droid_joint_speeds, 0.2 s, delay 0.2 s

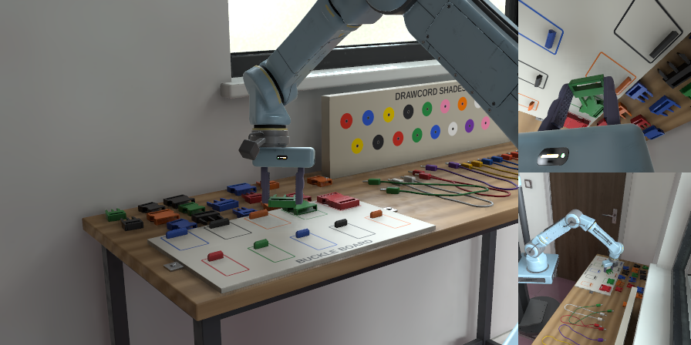R joints 15 44 2 83 -11 71 25, 620 -111 858, -7 16 -98, 89 45 1, 46. Torso joints 430. Base. Camera -1 738 1160, 58 -78 -24, -80 -60 -3

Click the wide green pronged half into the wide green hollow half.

[0.24, -0.06, 0.19, 0.29, -0.37, -0.11, -1.11, 0.49, 0.001, 0.000, 0.000, 0.00]
